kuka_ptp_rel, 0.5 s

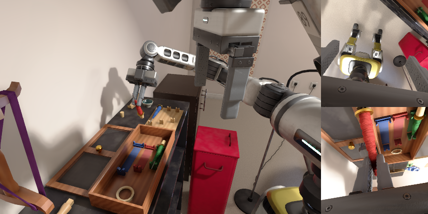R joints 100 78 -82 84 122 -85 123, 463 -388 156, 29 56 -78, -91 41 -4, 9. L joints 153 2 -113 67 -26 102 -121, 341 -22 346, 0 0 -100, 0 -100 0, 110. Torso joints 480. Base. Camera 464 246 469, -12 -88 -47, -99 14 0

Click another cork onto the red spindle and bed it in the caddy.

R: PTP_REL {A1 4.07, A2 -11.11, A3 -1.81, A4 10.00, A5 -15.32, A6 -7.88, A7 20.46}
R: GRIP(0.0)
